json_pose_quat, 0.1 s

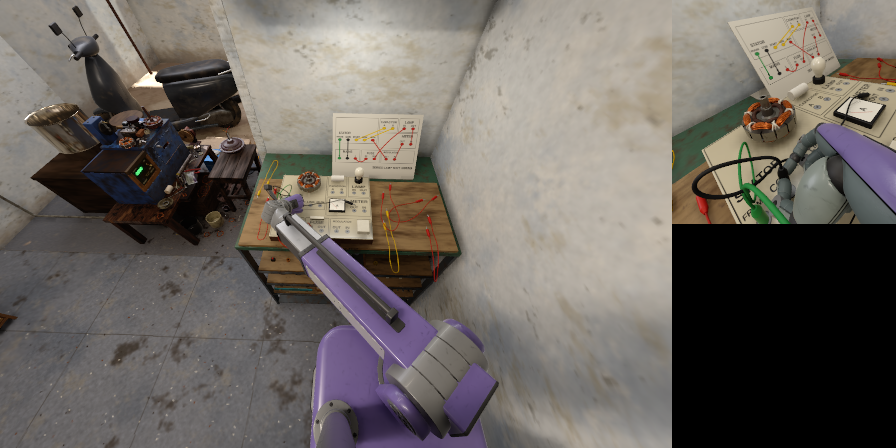R 667 401 932, 57 45 -69, 50 -86 -14, 0, tips 17 39 103, 19 60 105, 7 32 70, -8 29 64, -17 31 56. Base. Head 2 55. Camera 28 175 1666, 58 2 -82, 4 -100 0
{"arm": {"position": [0.667, 0.401, 0.932], "rotation": [0.164, -0.893, -0.212, -0.360], "gripper": 0.000, "thumb": [0.017, 0.039, 0.103], "index": [0.019, 0.060, 0.105], "middle": [0.007, 0.032, 0.070], "ring": [-0.008, 0.029, 0.064], "little": [-0.017, 0.031, 0.056]}, "base": [0.000, 0.000, 0.000], "head": [0.038, 0.953]}

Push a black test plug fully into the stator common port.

{"arm": {"position": [0.667, 0.400, 0.931], "thumb": [0.018, 0.045, 0.099], "index": [0.020, 0.055, 0.102], "middle": [0.007, 0.033, 0.069], "ring": [-0.008, 0.029, 0.063], "little": [-0.017, 0.031, 0.057]}}
